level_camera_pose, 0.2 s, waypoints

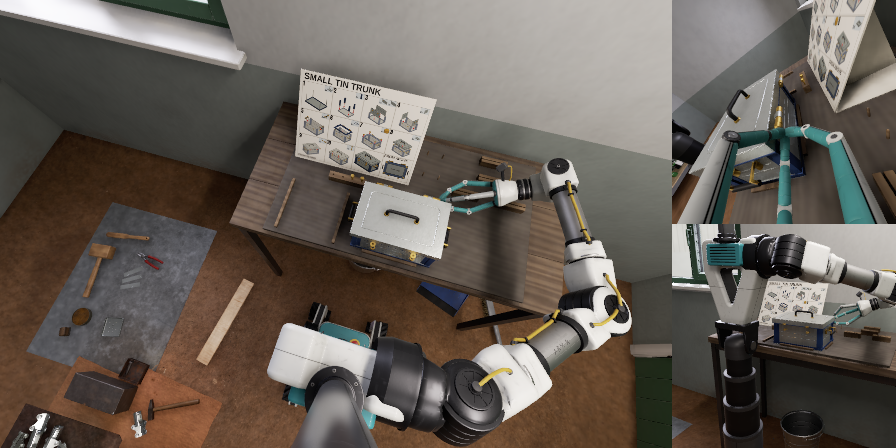R 323 927 435, -92 39 3, 37 83 41, 0, tips 0 -3 199, 5 4 200, -5 4 200. Base. Camera 1050, -1 93 36, 100 1 0
R581732359408539503537583541000t500500500i500500500m500500500 B500500500

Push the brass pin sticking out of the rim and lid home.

R583729359t500503499i495497498m505497498
